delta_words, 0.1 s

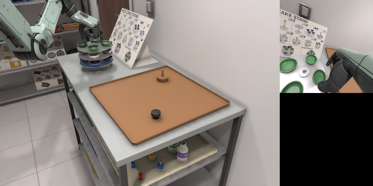R -259 367 1177, 2 99 17, 100 -1 -5, 43, tips 20 14 149, 19 98 150, 8 54 82, -13 49 75. Base. Camera 562, -2 51 86, 100 3 0

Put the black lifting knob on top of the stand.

R right 24 up 9 near 34 tipnear 1 ccw 3 open 1t500500500m500499506r500500503 B500500500
